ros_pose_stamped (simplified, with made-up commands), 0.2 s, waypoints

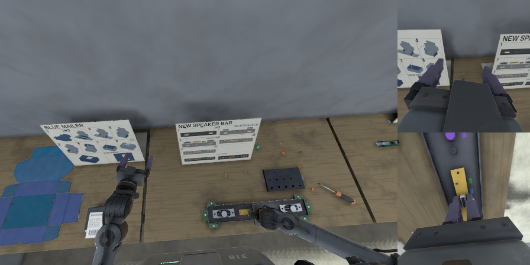R 85 -295 34, 0 0 -100, -100 0 0, 17. L 371 252 312, 89 -6 -46, -15 -98 -15, 94. Base. Head -4 68. Camera 217 -4 946, 38 -3 -93, -7 -100 0
right_pose: {position: {x: 0.0854, y: -0.2951, z: 0.0338}, orientation: {x: -0.708, y: 0.706, z: -0.002, w: 0.001}}
right_gripper: {position: 0.0170}
left_pose: {position: {x: 0.3705, y: 0.2519, z: 0.3121}, orientation: {x: -0.848, y: 0.101, z: -0.521, w: 0.024}}
left_gripper: {position: 0.0940}
base: {forward: 0.0000, left: 0.0000, turn_left: 0.000}
head: {pan: -0.070, tilt: 1.185}

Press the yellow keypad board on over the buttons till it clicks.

right_pose: {position: {x: 0.0864, y: -0.2952, z: 0.0528}, orientation: {x: -0.708, y: 0.706, z: -0.003, w: 0.001}}
right_gripper: {position: 0.0260}
left_pose: {position: {x: 0.3705, y: 0.2520, z: 0.3119}, orientation: {x: -0.848, y: 0.101, z: -0.521, w: 0.024}}
base: {forward: 0.0001, left: 0.0000, turn_left: 0.000}
